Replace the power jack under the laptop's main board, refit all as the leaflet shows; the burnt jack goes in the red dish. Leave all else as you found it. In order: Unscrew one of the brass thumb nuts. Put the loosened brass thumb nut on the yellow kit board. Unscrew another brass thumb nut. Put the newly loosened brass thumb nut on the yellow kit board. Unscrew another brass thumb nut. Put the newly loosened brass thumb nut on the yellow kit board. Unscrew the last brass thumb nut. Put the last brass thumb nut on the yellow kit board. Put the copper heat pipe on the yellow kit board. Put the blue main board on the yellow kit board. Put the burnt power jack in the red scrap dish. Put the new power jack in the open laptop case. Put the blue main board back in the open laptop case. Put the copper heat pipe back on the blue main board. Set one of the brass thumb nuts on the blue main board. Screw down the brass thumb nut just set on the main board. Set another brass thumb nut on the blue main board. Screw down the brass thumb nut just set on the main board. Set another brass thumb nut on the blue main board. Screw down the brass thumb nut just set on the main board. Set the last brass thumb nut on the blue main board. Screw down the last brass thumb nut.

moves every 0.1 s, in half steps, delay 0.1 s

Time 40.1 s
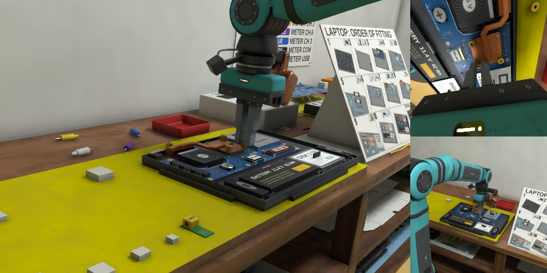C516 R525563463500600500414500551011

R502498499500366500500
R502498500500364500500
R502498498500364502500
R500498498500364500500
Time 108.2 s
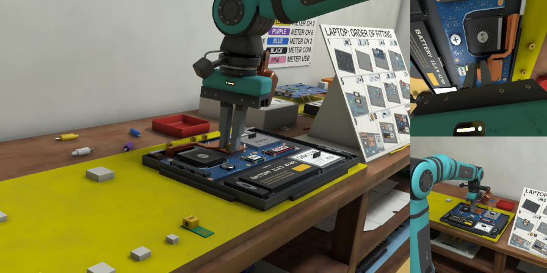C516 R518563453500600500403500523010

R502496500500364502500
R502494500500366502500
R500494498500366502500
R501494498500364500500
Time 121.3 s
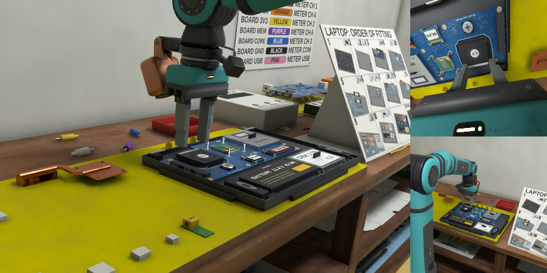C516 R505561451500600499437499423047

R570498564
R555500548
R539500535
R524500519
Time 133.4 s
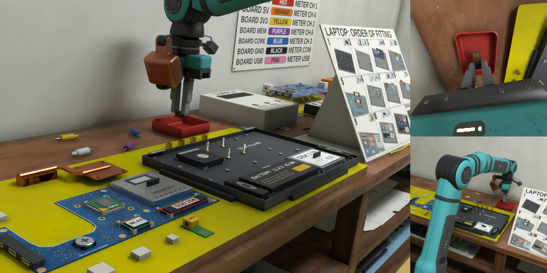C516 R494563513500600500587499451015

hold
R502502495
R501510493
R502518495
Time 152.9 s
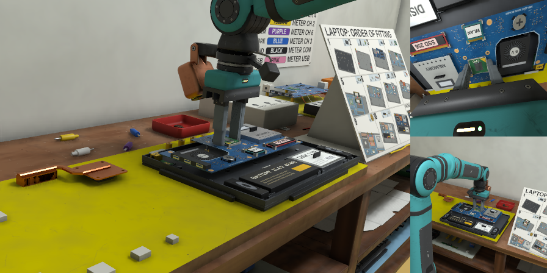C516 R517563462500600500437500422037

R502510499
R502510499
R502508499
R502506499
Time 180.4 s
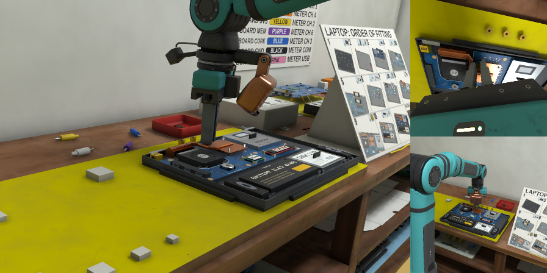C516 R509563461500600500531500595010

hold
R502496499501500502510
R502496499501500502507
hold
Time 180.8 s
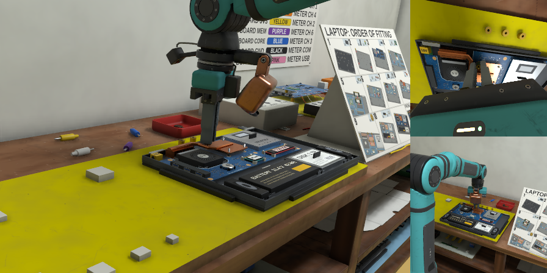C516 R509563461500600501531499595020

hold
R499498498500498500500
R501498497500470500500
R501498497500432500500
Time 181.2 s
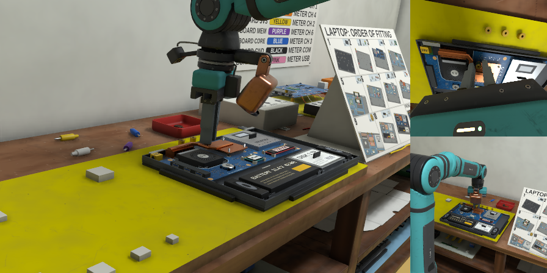C516 R508563461500600501527500596017

R502498499500398500500
R502498500500378500500
R500498500500368500500
R500498498500364500500
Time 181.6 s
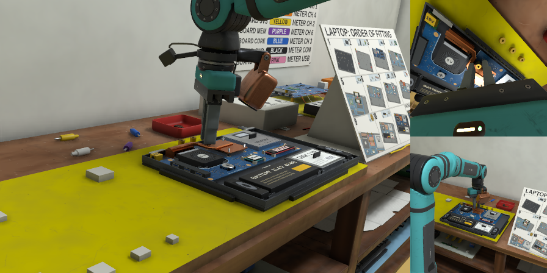C516 R509563461500600500459500591017

R501498498500364500500
R501498498500364500500
R501498499500364500500
R502498499502364499500
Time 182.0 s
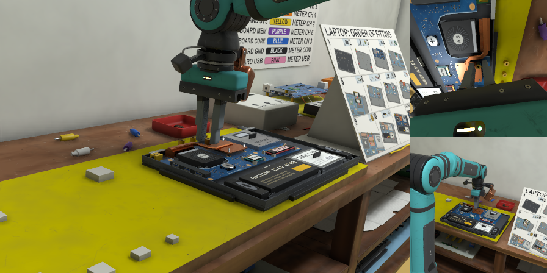C516 R508563461500600500405500531017

R502498499503366501500
R502496498500366502500
R502496498500364500500
R503498499500364500500
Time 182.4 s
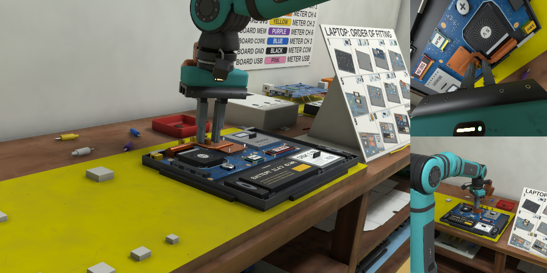C516 R509563461500600500413500450017

R501498498500364500500
R501498499500364500500
R502498499500364500500
R502498499500364500500
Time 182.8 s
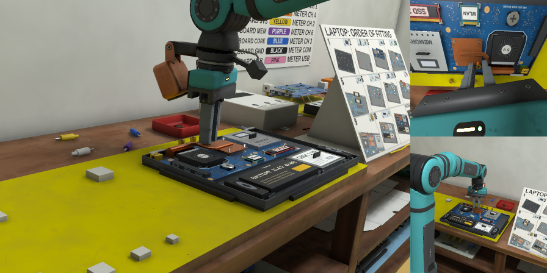C516 R509563461500600500479501402017

R502498500500366500500
R500496500500366500500
R500498498500364500500
R501498498498364499500
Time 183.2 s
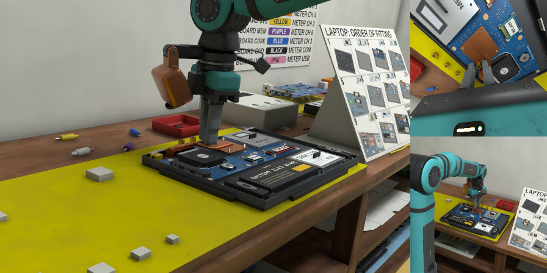C516 R509563461500600501558501419017

R501498498498364499500
R501498499500366500500
R502498499500364500500
R502496499500366500500
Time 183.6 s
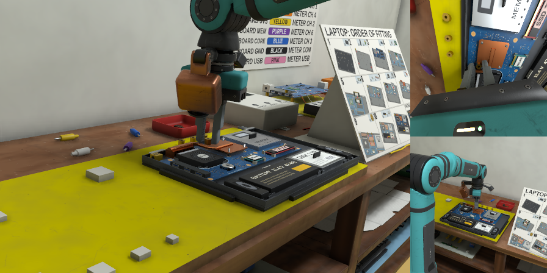C516 R509563461500600500599500489017

R502496500500372500500
R500498498500384500500
R501498498500418500500
R501498498501456498500
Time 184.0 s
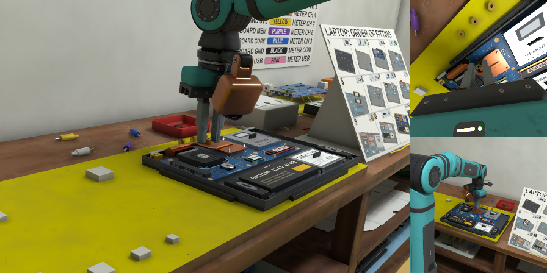C516 R509563461500600500583500556017

hold
R501498498500498500482
hold
hold
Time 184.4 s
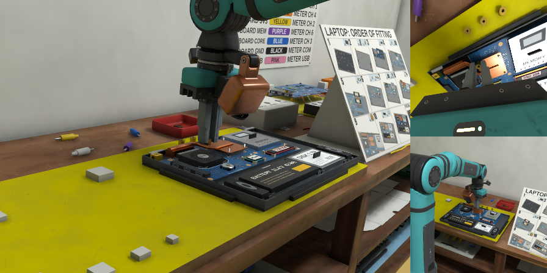C516 R509563461500600500579500561011

hold
R501498498500502500500
R501498498500530500500
R501498498500568500500
R501498498500602500500
R501498498500622500500
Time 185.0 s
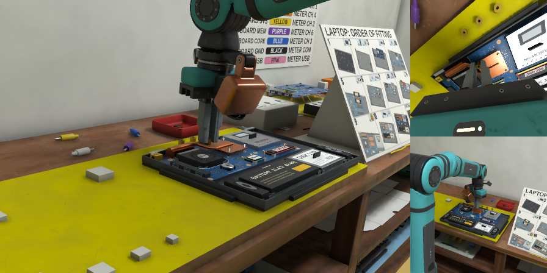C516 R509563461500600500592500540011

R501498498500632500500
R500498498500634500500
R502498500500636500500
R502498499501636502500
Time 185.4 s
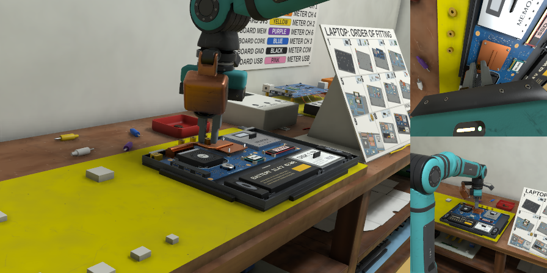C516 R509563461500600500593500462011

R502498499501636502500
R502498499501634502500
R501498498500634500500
R501498498500636500500
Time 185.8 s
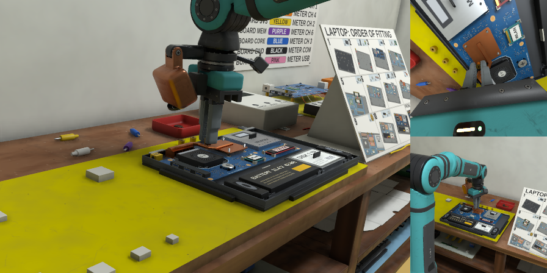C516 R509563461500600500534500406011

R500498498500636500500
R500498498502636500500
R502498500502636500500
R502498499500636500500
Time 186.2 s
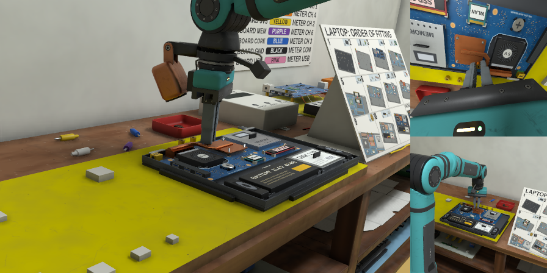C516 R509563461500600500453500412011

R502498499500636500500
R501496499500636500500
R501496498500636500500
R501496498500634500500
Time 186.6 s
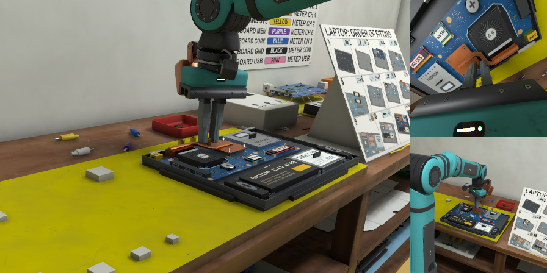C516 R509563461500600500403500476011

R500496498500634500500
R502496498500636500500
R502496499500636500500
R502496499500636500500
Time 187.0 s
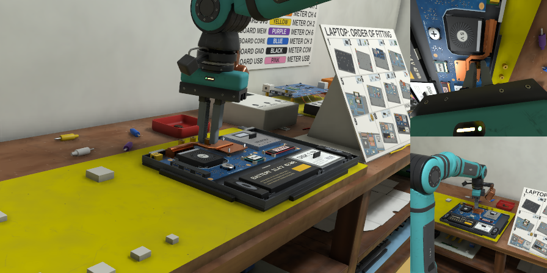C516 R509563461500600500423500564011

R502496499500636500500
R501496498500634500500
R501496498500628500500
R500496498500616500500
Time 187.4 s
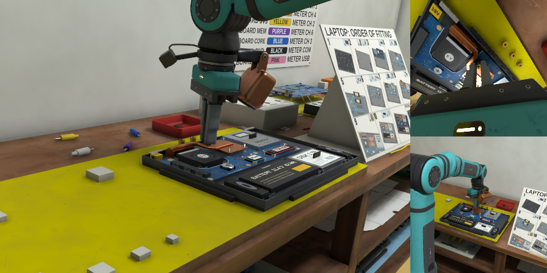C516 R509563461500600501495499600011

R500496498500582500500
R502496500500544500500
hold
hold
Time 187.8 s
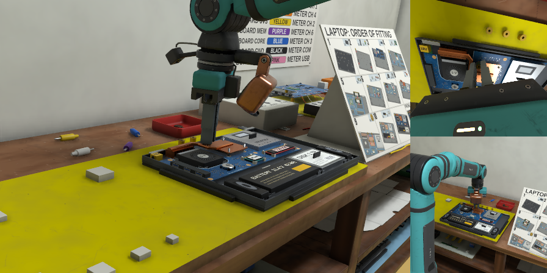C516 R509563461500600500531499595011

hold
R502496499500500500510
R502496499500500500507
R501496497500498500500
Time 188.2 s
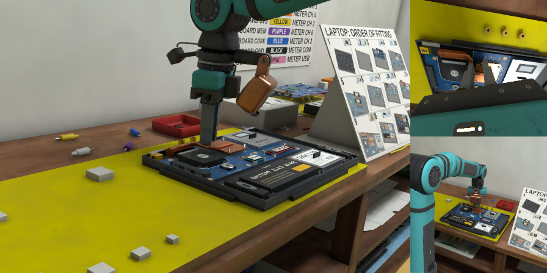C516 R509563461500600500531500595018

R499498498500470500500
R499498498500432500500
R502498499500396500500
R502498500500376500500
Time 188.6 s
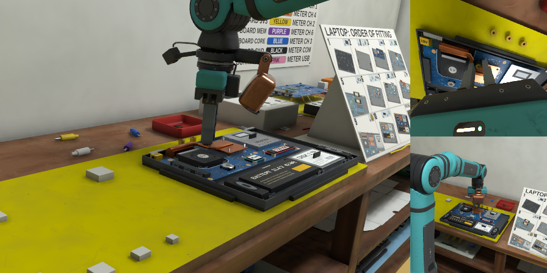C516 R509563461500600500488500599018

R502498498500368500500
R500498498500366500500
R501498498500366500500
R501498498500364500500
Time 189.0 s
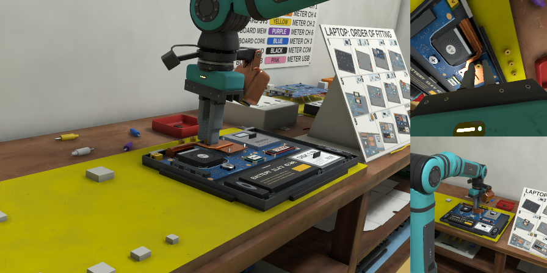C516 R509563461500600500426500567018

R501498499500364500500
R502498499500364500500
R502498499501364502500
R502498498500364502500
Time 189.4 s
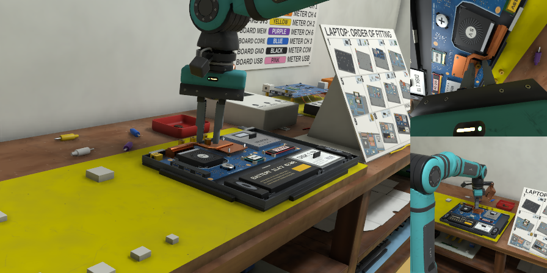C516 R509563461500600500401500490018

R502496498500364500500
R501496498500366500500
R500498500500366500500
R501498499500364500500
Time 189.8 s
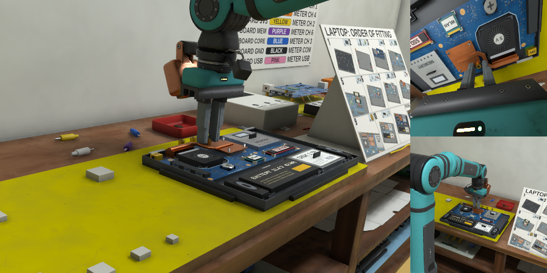C516 R508563461500600500441500419018

R502498499500364500500
R502498499500364500500
R502498500500364500500
R502498498500364500500
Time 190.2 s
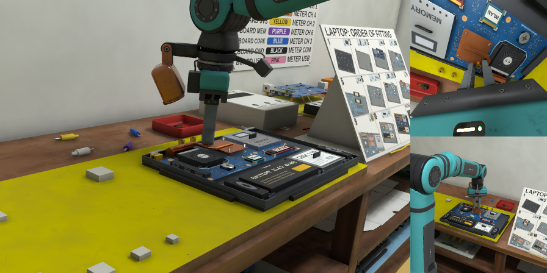C516 R509563461500600501520500402018

R500496498500364500500
R501498498498366499500
R500498500498366499500
R501498499500364500500
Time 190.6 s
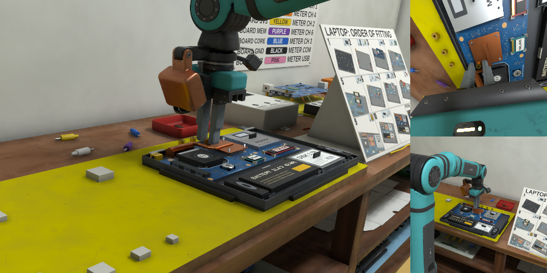C516 R509563461500600500586500449018

R502496499500364500500
R502496499500364500500
R502498500500372500500
R500498498500384500500
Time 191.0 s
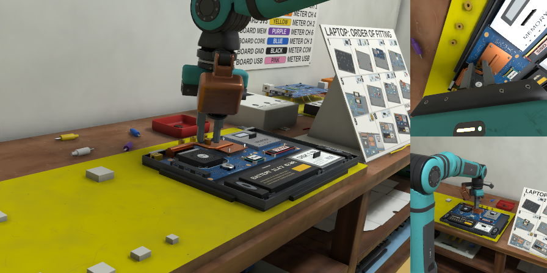C516 R509563461500600500593500538018

R501498498500418500500
R501498498
R501498498500486500500
R501498498500498500482
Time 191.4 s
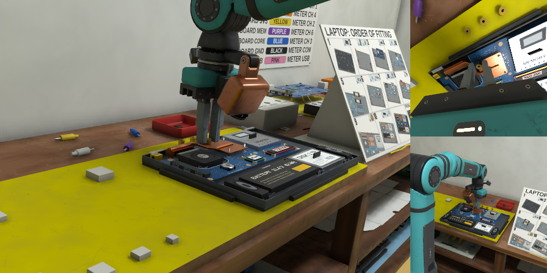C516 R509563461500600500579500562018

hold
hold
hold
R501498498500502500500
R501498498500530500500
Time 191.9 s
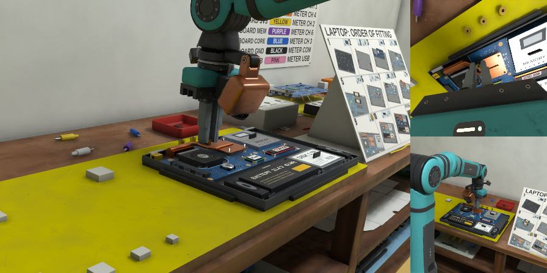C516 R509563461500600500579500561011

R501498498500568500500
R501498498500604500500
R501498498500622500500
R501498498500630500500
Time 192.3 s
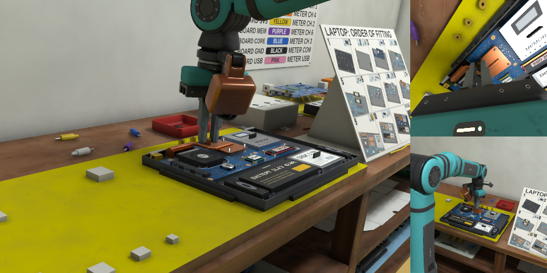C516 R509563461500600500599500513011

R502498498500632500500
R502498500500610500500
R502498499500580500500
R502498499500556500500
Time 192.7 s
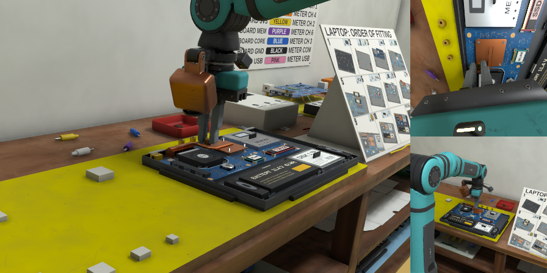C516 R509563461500600500582500443011

R502498499500548500500
R502498499500544500500
R502498499500544500500
R501498499500566500500
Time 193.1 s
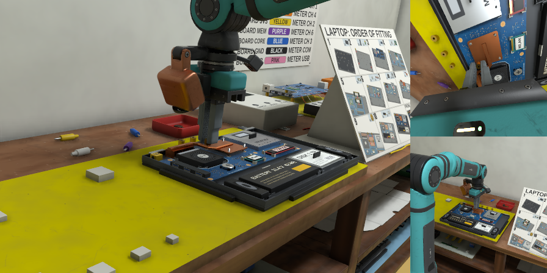C516 R509563461500600500566500425011

R501498499500596500500
R501498498500600500500
R501498498500466500500
hold
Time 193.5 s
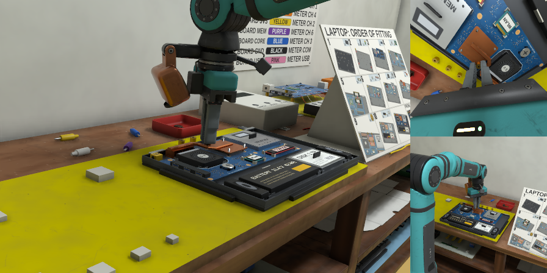C516 R509563461500600500536500407011

hold
hold
hold
R501498498500534500500
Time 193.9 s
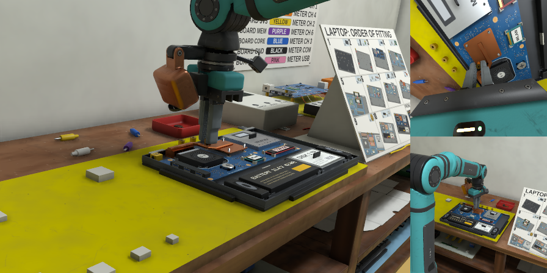C516 R509563461500600500557500418011

R501498498500570500500
R501498498500598500500
R501498498500604500500
R502498499500606500500
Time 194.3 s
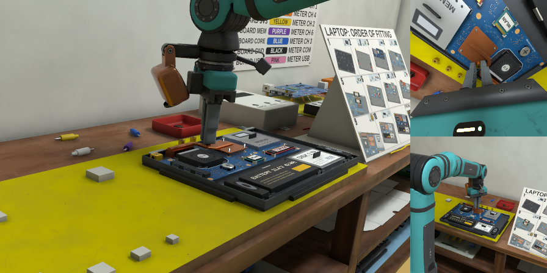C516 R509563461500600500504500400011

R502498498500598500500
R502498500502568500500
R502498500502534500500
hold
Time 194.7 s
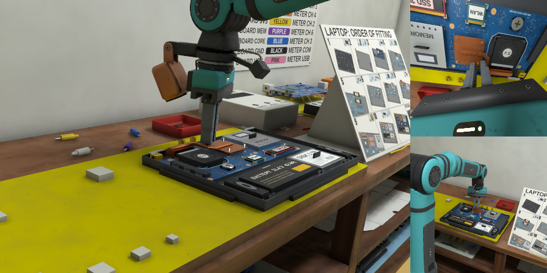C516 R509563461500600500466500406010

R502498499500502500510
R502498499500500500508
hold
hold
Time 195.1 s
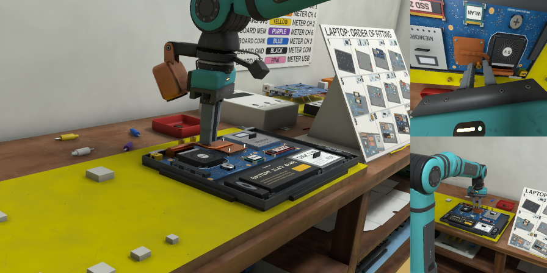C516 R509563461500600500466500406018

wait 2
R501488497501506502500
R500478500501510502500
R497476510500518500500
R492484524500522500500
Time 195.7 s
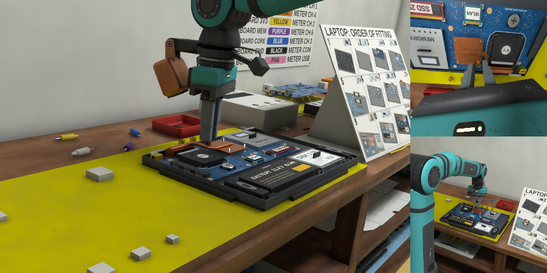C516 R508560461500600500461500408018

R485494547500526500500
R479496567500528500500
R475500578500528500500
R475506577500528500500
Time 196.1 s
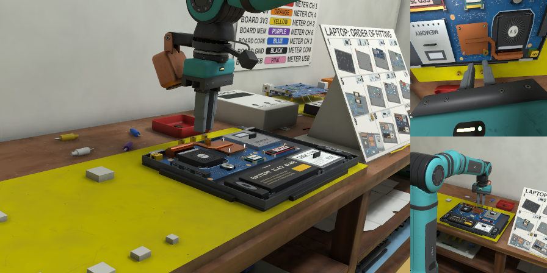C516 R504560474500600500444500417018

R483514558501522502500
R489520537501518502500
R496516515
hold
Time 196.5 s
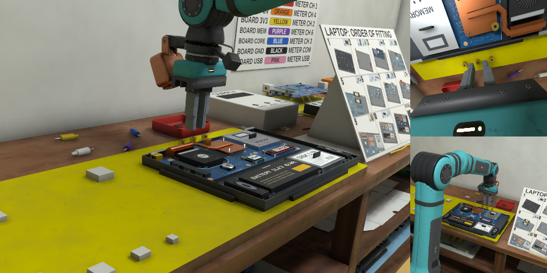C516 R502563480499600500437499423018

R500500500
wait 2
R500508497
R499516498
R499522498
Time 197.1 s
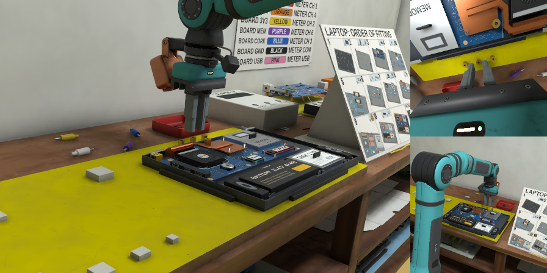C516 R502564480499600500436500423018

R500522500
R502516499
R503512497
hold
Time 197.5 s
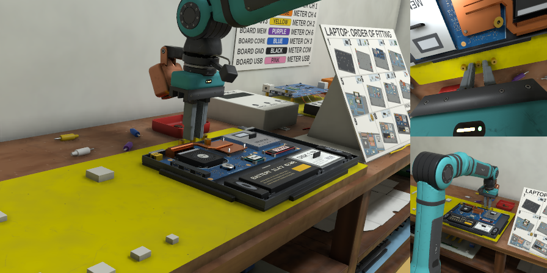C516 R502568481499600500436500423018

hold
hold
R500496500502500499481
hold
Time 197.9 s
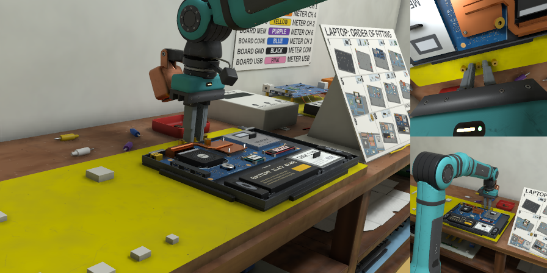C516 R502569481500600500436500423011

hold
R500498497
hold
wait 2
R502488499500464500500
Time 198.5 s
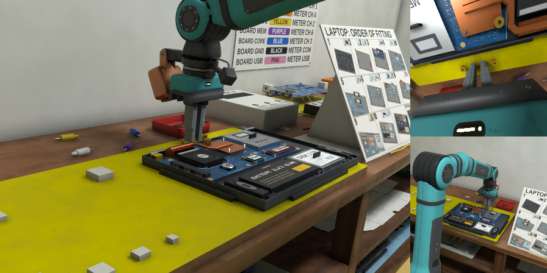C516 R502569480500600501436500423010

R502478499500426500500
R503470498500392500500
R506468494500376500500
R516466486500368500500
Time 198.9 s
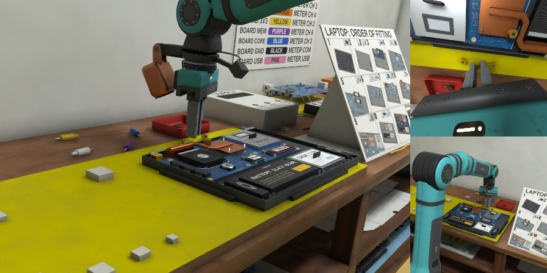C516 R502564480500600501497501400010

R529462478500366500500
R545468465500366500500
R559476455500366500500
R566488449501366498500
